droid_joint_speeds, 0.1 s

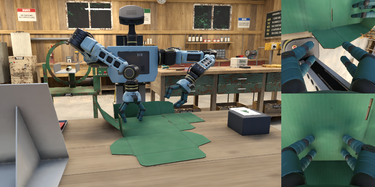R joints 114 16 -128 97 -67 58 -28, 452 -57 17, 0 0 -100, 9 -100 0, 57, tips 19 -36 131, 19 38 131, -19 37 131, -19 -35 131. L joints 78 94 -93 136 -65 49 -61, 336 180 66, 8 -68 -73, 1 -73 69, 58, tips 19 37 131, 19 -37 131, -19 -37 131, -19 37 131. Torso joints 604. Base. Camera 1435 -177 334, -97 16 -20, 17 99 -1

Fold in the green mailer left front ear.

[0.00, 0.00, 0.00, 0.00, 0.00, 0.00, 0.00, 0.49, 0.000, 0.000, 0.000, 0.000, -0.013, -0.007, 0.000, 0.000, 0.000, 0.000, 0.000, 0.000, -0.31, -0.15, -0.52, 0.15, 0.55, -0.97, -1.13, 0.49, 0.000, 0.000, 0.000, 0.000, 0.000, 0.000, 0.000, 0.000, 0.000, 0.000, 0.000, 0.000, 0.000, 0.000, 0.000, 0.00]
